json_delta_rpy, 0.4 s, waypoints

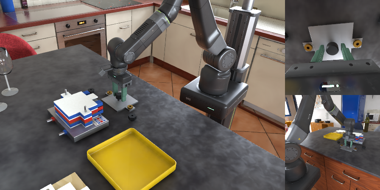R 503 -240 30, 0 0 -100, -13 -99 0, 48. Base. Camera 1164 431 628, -66 -54 -53, -65 76 4

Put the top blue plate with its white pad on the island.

{"arm": {"position": {"x": -0.3, "y": 0.0, "z": 6.1}, "rotation": {"roll": 0.1, "pitch": 0.1, "yaw": 0.0}, "grip": 0.46}, "base": {"forward": -0.1, "left": -0.1, "turn_left": 0.0}}
